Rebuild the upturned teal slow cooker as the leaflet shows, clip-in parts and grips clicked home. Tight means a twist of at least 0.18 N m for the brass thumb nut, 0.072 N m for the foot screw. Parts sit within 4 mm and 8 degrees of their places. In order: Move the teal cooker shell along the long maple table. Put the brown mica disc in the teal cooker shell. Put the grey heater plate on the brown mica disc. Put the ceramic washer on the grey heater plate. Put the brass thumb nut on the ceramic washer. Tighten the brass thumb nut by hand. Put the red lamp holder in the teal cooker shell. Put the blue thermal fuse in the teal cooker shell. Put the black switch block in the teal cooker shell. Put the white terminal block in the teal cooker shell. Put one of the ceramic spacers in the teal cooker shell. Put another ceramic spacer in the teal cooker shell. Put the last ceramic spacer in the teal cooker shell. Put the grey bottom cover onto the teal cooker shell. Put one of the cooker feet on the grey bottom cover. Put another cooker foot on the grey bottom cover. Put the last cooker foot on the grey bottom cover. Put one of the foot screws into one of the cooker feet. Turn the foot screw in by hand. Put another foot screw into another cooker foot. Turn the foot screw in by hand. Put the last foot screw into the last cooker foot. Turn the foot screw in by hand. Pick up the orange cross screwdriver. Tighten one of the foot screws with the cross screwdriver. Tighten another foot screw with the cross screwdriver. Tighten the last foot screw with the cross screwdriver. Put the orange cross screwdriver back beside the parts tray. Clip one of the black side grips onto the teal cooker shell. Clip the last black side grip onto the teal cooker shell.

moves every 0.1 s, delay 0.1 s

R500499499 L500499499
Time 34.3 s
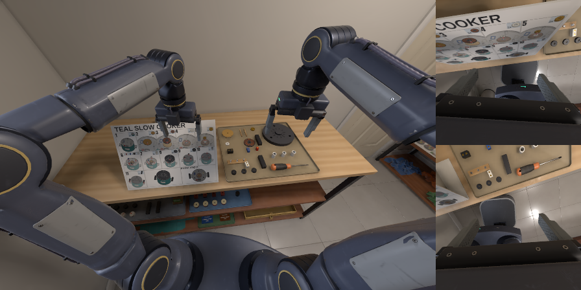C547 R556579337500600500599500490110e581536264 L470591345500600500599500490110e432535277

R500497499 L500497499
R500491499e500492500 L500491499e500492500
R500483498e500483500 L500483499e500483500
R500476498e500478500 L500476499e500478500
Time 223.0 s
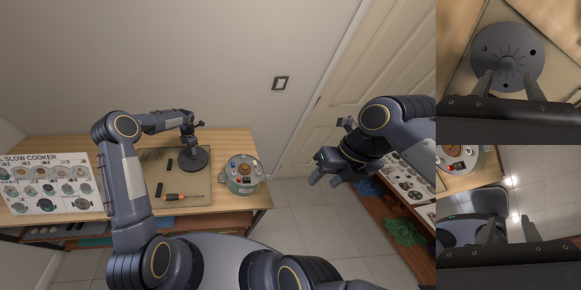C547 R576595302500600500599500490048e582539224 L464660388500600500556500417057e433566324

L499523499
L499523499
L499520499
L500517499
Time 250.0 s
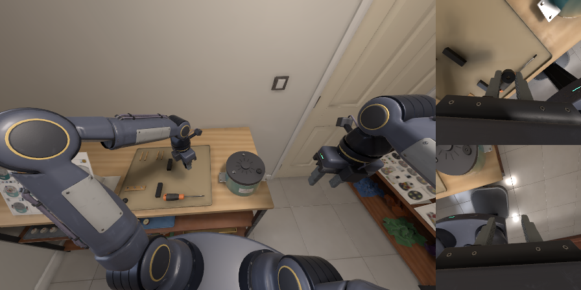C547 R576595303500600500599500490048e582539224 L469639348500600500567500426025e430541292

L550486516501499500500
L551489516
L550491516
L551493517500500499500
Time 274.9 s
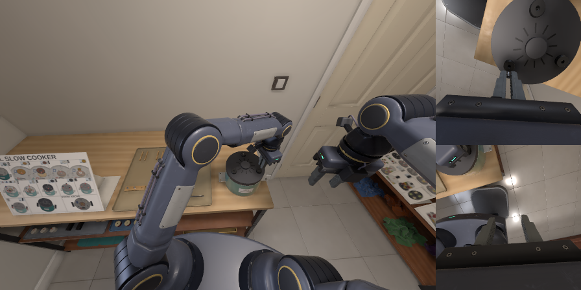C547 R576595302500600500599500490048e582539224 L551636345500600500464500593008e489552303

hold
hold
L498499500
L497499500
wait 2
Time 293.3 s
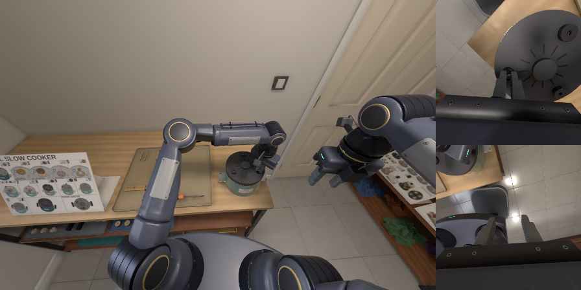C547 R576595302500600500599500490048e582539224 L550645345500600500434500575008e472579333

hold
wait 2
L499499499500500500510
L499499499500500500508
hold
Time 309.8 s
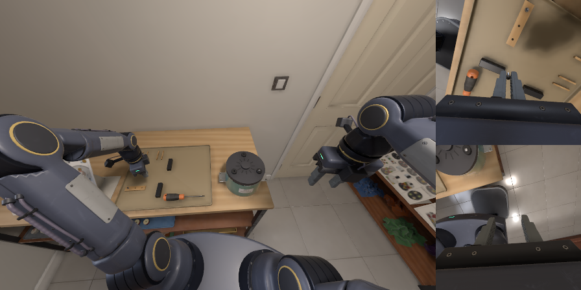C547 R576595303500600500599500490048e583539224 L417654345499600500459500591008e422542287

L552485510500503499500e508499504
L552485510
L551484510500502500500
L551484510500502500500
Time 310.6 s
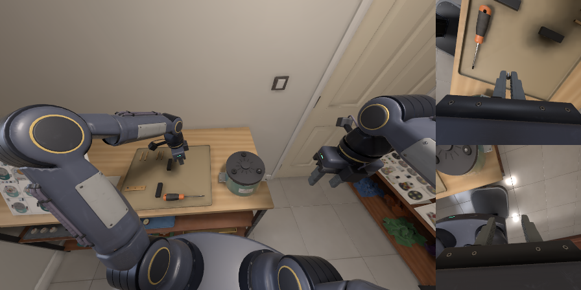C547 R576595303500600500599500490048e582539224 L461641354500600500466500594008e433541294

L552486510500503500500
L551488510
L552489510501502499500e523508520
L552491510501503499500
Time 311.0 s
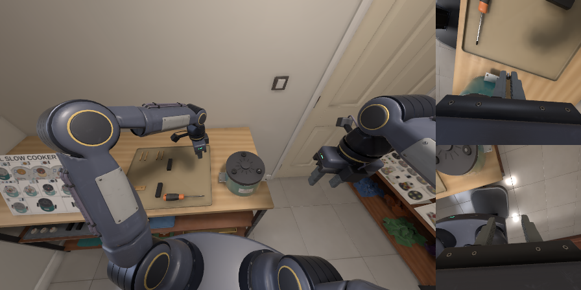C547 R576595303500600500599500490048e582539224 L486634359500600499469500595008e445544303

L551493510500503500500
L554495510500502500500
L553497510501502500500
L553499510501503499500
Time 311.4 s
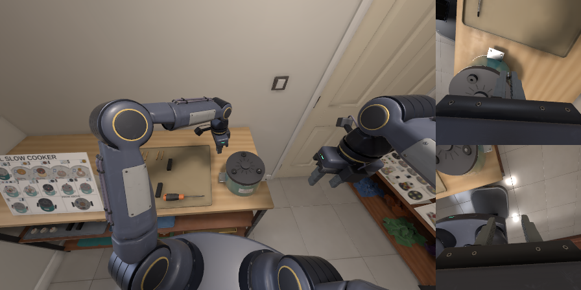C547 R576595302500600500599500490048e582539224 L505632364499600499472500596008e455547310

L551500510
L548501510500502500500
L542503508500502500500
L527507505e521518510
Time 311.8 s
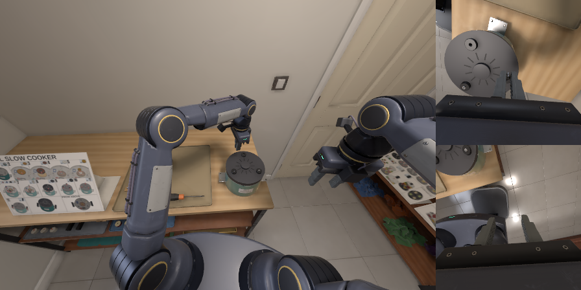C547 R576595302500600500599500490048e582539224 L527632368499600500475500597008e472556316

L512510502
L502507500
hold
hold
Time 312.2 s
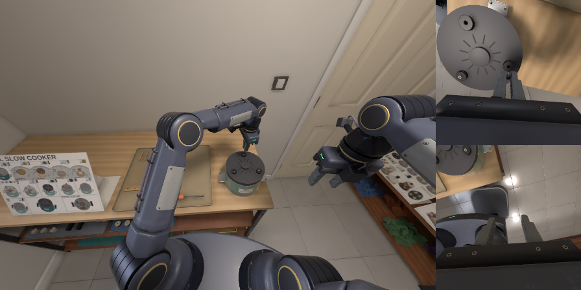C547 R576595302500600500599500490048e582539224 L535636370500600500476500597008e478561319

hold
hold
L497500500
hold
hold
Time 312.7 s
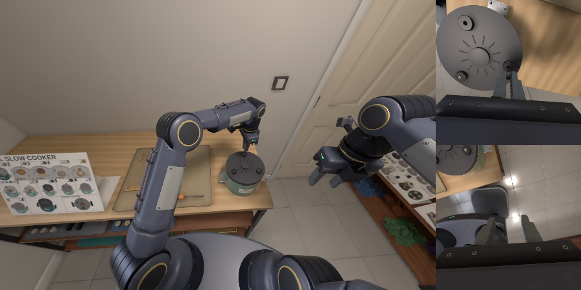C547 R576595302500600500599500490048e582539224 L535636370500600500476500597008e478561319

hold
L498503498
L497508498
L497512498
L498513498
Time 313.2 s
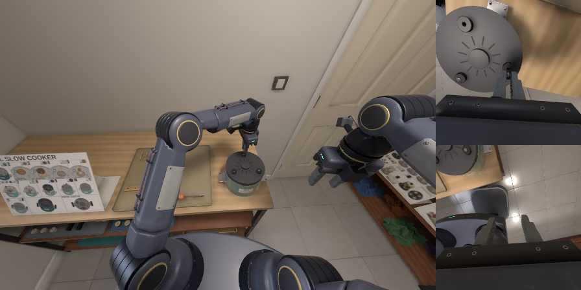C547 R576595302500600500599500490048e582539224 L534638370500600500476500597008e477561320

L499510498
L499506499
L500505499
L499505499
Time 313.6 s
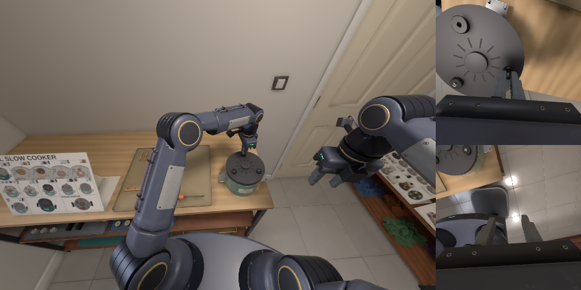C547 R576595302500600500599500490048e582539224 L534642370500600500476500597008e477562320

L499505499
L499504499
L499503499
hold
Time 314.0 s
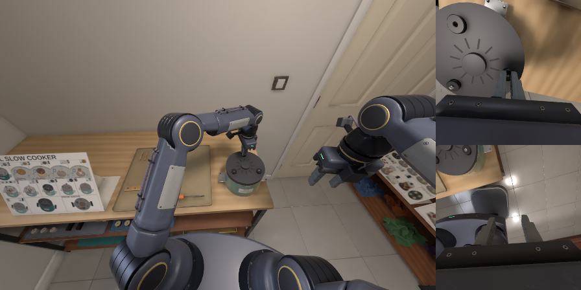C547 R576595302500600500599500490048e582539224 L534644370500600500476500597008e478562321

hold
L499500498500524500500
L499500498500548500500
L499500498500558500500e489508510
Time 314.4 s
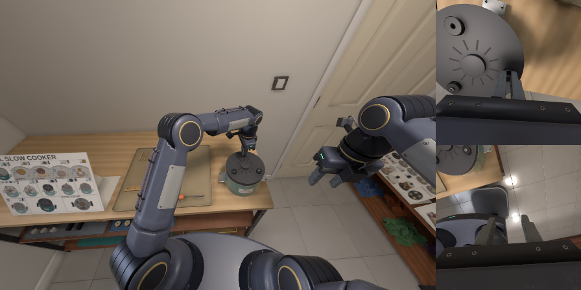C547 R576595302500600500599500490048e582539224 L534645370500600500489500599008e477563321

L499500498500558500500
L499500498499559500500
L499500498499559500500
L499500497499559500500
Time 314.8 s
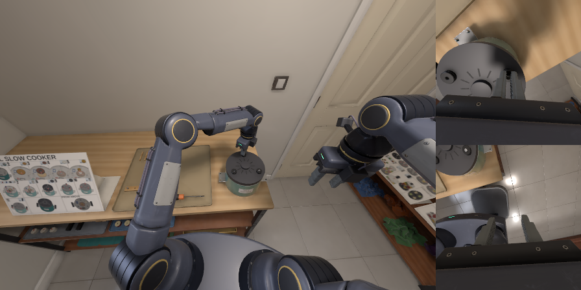C547 R576595302500600500599500490048e582539224 L534644370500600501567500574008e473565324

L499500497499560500500e491510510
L498500497500560500500
L498500497500558500500
L498500497500560501500
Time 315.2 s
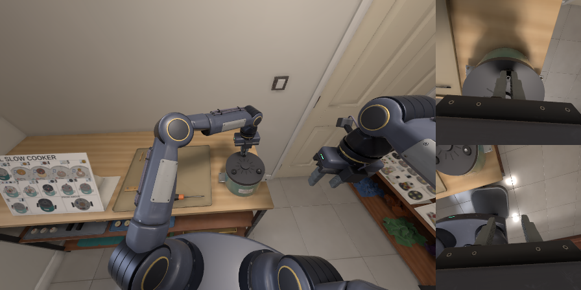C547 R576595302500600500599500490048e582539224 L534645370501600501600499498008e470569328

L498500497499558501500e495512508
L498500498499558501500
L498500498500558501500
L498500498500558501500e496511507
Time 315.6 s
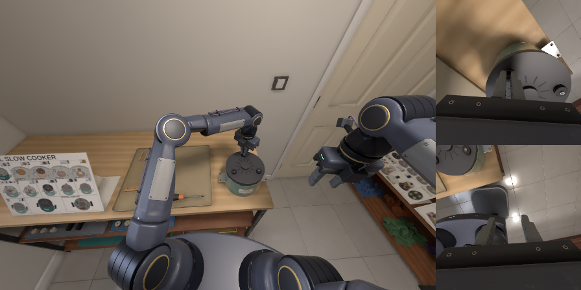C547 R576595302500600500599500490048e582539224 L535645370501600500563500423008e467572331

L498500498500559501500
L498500498500559500500
L498500499500558500500
L498500499500559501500e497512506
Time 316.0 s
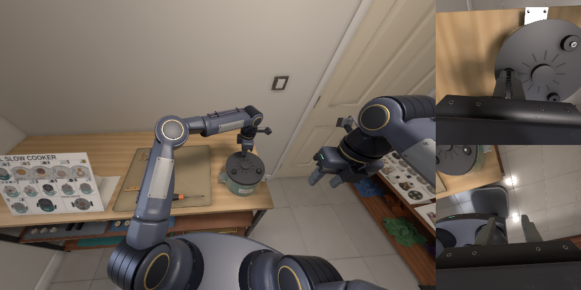C547 R576595302500600500599500490048e582539224 L535645370500600500484500401008e465576333

L498500499500559501500
L498500499500559500500
L498500500500558500500
L498500500500558500500e497510505
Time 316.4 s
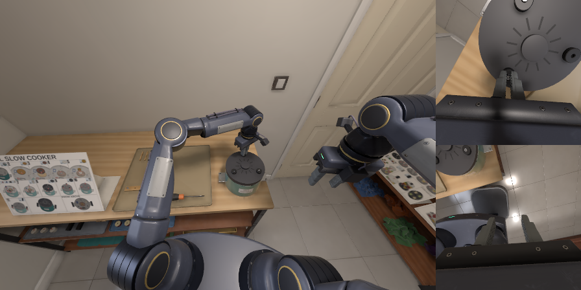C547 R576595302500600500599500490048e582539224 L535645370500600500414500449008e464580335

L499500500500559500500
L499500500500559500500
L499500500500556500500e498509504
L499500500500541499500
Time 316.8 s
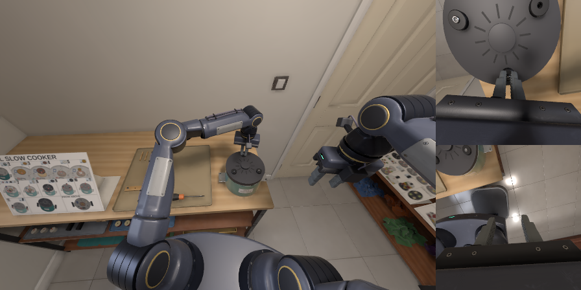C547 R576595302500600500599500490048e582539224 L534645370500600500405500531008e463583337

L500500500500526499500
L500500499501519499500
L500500499501516500500
L500500499500516500500
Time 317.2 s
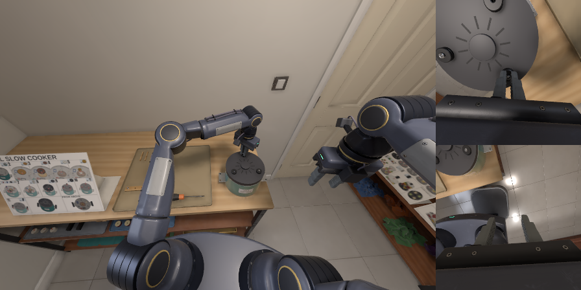C547 R576595302500600500599500490048e582539224 L534645370500600500430500571008e463585338

L500500499500517500500e500509503
L500500499500516500500e498529509
L500500499500509499500e497529509
hold
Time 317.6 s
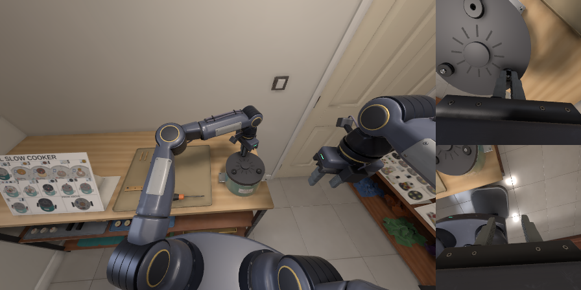C547 R576595302500600500599500490048e582539224 L534645370499600500449499586008e462590339

hold
L500500499500500500500
hold
hold
L500500499500500500510
